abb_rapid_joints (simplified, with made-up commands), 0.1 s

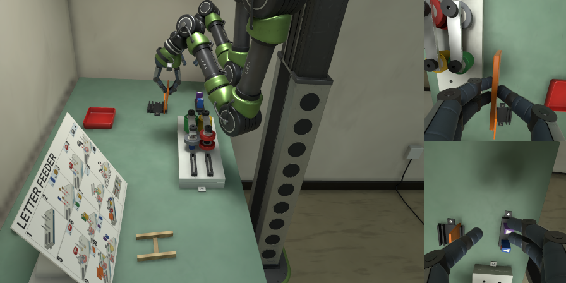R joints 70 -15 137 42 -109 118, 236 -441 178, 0 0 -100, -98 -21 0, 34, tips 0 -26 145, 12 24 146, -12 25 146. L joints -58 2 127 -34 -102 -138, 331 -73 216, 0 0 -100, 100 -2 0, 0, tips 0 9 145, 12 -9 147, -12 -8 147. Torso joints 681. Base. Camera 315 1087 773, -12 -82 -55, -99 8 9
T_ROB_R: MoveAbsJ [69.8,-14.9,137.3,42.3,-109.3,117.7], v10, fine, tool0;
T_ROB_R: g_MoveTo 33.7;
T_ROB_R: Set_thumb [0.0,-26.3,145.3];
T_ROB_R: Set_index [11.5,24.3,146.1];
T_ROB_R: Set_middle [-11.5,24.6,146.3];
T_ROB_L: MoveAbsJ [-58.4,2.4,127.2,-33.6,-102.5,-138.3], v10, fine, tool0;
T_ROB_L: g_MoveTo 0.3;
T_ROB_L: Set_thumb [0.0,9.0,144.9];
T_ROB_L: Set_index [11.5,-8.7,146.8];
T_ROB_L: Set_middle [-11.5,-8.1,147.2];
Set_torso [680.8];
Set_base [0.0,0.0,0.0];

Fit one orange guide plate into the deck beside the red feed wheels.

T_ROB_R: g_MoveTo 33.8;
T_ROB_R: Set_thumb [0.0,-25.5,145.5];
T_ROB_R: Set_index [11.5,23.8,146.0];
T_ROB_R: Set_middle [-11.5,24.1,146.2];
T_ROB_L: MoveAbsJ [-57.2,-0.8,132.4,-33.3,-103.9,-140.7], v300, fine, tool0;
T_ROB_L: g_MoveTo 0.0;
T_ROB_L: Set_thumb [0.0,-6.5,137.1];
T_ROB_L: Set_index [11.5,4.4,140.9];
T_ROB_L: Set_middle [-11.5,5.8,141.2];
Set_base [0.0,-0.2,0.0];
